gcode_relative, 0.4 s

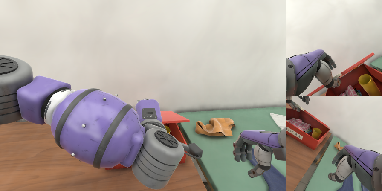R 491 -224 133, 0 0 -100, 98 17 0, 30, tips 15 24 124, 21 69 125, 4 69 125, -12 70 121. L 567 49 199, 65 16 -74, -72 -18 -67, 38, tips 15 -20 124, 21 -73 125, 4 -73 125, -13 -74 121. Base. Head 9 26. Camera 204 14 461, 89 14 -44, 15 -99 0

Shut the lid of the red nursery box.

T1 G91 G1 X0.0 Y0.0 Z0.0 A0.0 B0.0 C0.0 S30.7
T2 G91 G1 X-10.0 Y-2.6 Z-20.7 A0.1 B-0.6 C0.0 S37.4
